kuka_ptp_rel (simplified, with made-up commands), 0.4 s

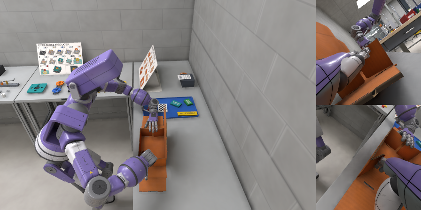R joints 87 58 -80 110 95 -59 -53, 406 -154 29, 1 -9 -100, -9 99 -9, 96, tips 15 -36 106, 21 130 107, 4 130 108, -13 131 104. L joints 60 53 -57 75 144 -66 -108, 438 168 -3, 2 -60 -80, -1 80 -60, 30, tips 56 -103 74, 27 -144 97, 4 -153 102, -18 -146 96. Torso joints 418. Base. Camera 466 -899 1093, 1 78 -62, 100 -1 0

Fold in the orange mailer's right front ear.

R: PTP_REL {A1 2.63, A2 4.87, A3 4.25, A4 -1.94, A5 6.22, A6 -4.21, A7 -2.28}
R: SET_index({index_x 0.4, index_y -1.4, index_z -0.1})
L: GRIP(14.9)
L: SET_ring({ring_x 0.6, ring_y 1.2, ring_z 0.5})
